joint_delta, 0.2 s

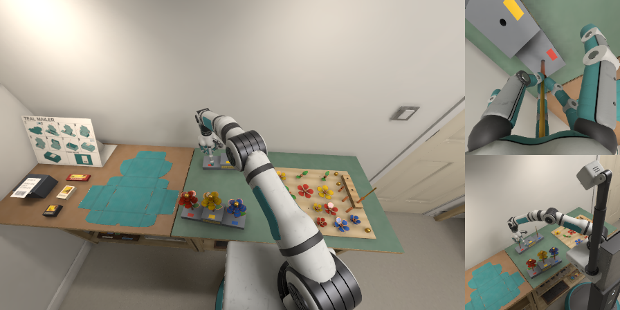R joints -31 67 48 0 64 -59, 684 371 126, 0 0 -100, 0 100 0, 2, tips 0 -9 146, 89 -29 145, 6 7 146, -6 7 147, -89 -29 145. Torso joints 802. Base. Camera 21 195 894, 64 4 -76, 6 -100 0

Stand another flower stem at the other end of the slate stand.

R500505498500496500498t500506497i501500500m496496497r503494497l499500500
